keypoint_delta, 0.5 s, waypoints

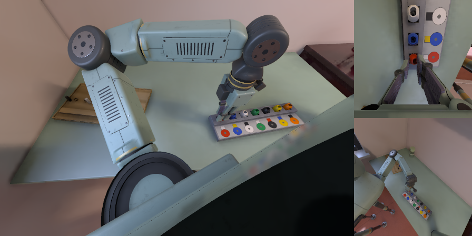R 166 359 250, 0 100 1, 19 1 -98, 18. Base. Head -27 57. Camera 428, 0 84 54, 100 0 0

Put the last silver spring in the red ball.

R494487501499501504500501495 B500500500
